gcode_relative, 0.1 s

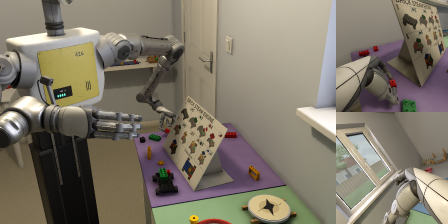R 636 -119 555, 22 94 -25, 97 -18 17, 104, tips 9 -10 133, 25 112 135, 7 113 135, -11 113 131. L -1 569 42, 36 -40 -84, -76 -65 -2, 13, tips 16 -30 122, 18 -72 124, 7 -48 72, -11 -45 64. Base. Camera 1247 -519 879, -69 60 -40, 67 74 -4

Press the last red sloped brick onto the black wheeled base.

T2 G91 G1 X-3.1 Y-6.6 Z13.2 A0.4 B-0.4 C-3.5 S0.0
T2 M100 (thumb) -0.1 -0.9 -0.5
T2 M100 (ring) 0.0 -1.2 -0.7
